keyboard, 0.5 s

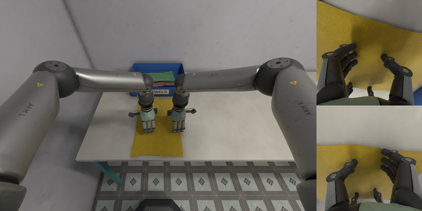R 102 644 424, -1 100 -1, 15 -1 -99, 58, tips 0 -38 145, 23 37 147, 0 37 147, -23 37 147. L -58 643 424, 0 100 -1, -16 1 99, 57, tips 0 38 145, 23 -38 147, 0 -37 147, -23 -37 147. Base. Head 0 48. Camera 672, 0 75 67, 100 0 0

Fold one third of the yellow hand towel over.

R> r29 s48 e3 x1 thumb 0 0 -1 index 0 -1 0 middle 0 -1 -1 L> a17 r28 s48 e3 x1 middle 0 1 0 ring 0 1 0
